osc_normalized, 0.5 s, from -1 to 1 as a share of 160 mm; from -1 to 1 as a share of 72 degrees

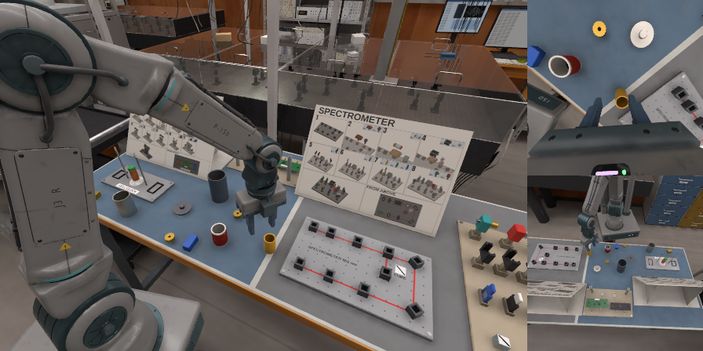R 346 -237 87, 0 1 -100, 61 -80 -1, 47. Base. Camera -78 -333 595, 77 16 -62, 19 -98 -1

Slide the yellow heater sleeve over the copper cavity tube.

[-0.033, -0.094, -0.039, 0.000, 0.000, 0.000, 0.14, 0.000, 0.000, 0.000]
